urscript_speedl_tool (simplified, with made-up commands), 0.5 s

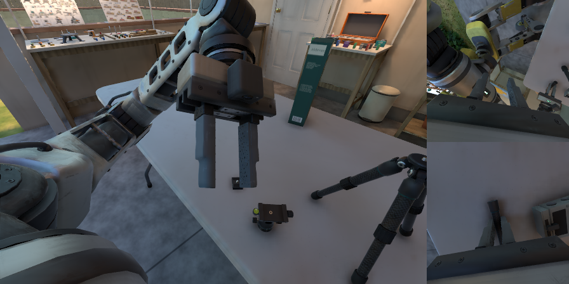R 404 393 -10, -7 99 8, 72 0 70, 15. L 17 153 136, 0 64 -77, 88 37 30, 42. Base. Camera 409, 0 61 79, 100 0 0

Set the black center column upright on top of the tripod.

right: speedl(in_tool([0.006, 0.000, -0.053, 0.00, 0.00, 0.00]), a=5)
right: rq_move(234)
left: speedl(in_tool([0.000, 0.000, 0.000, 0.00, 0.02, -0.01]), a=5)
left: rq_move(158)
set_base([0.000, 0.000, 0.000])
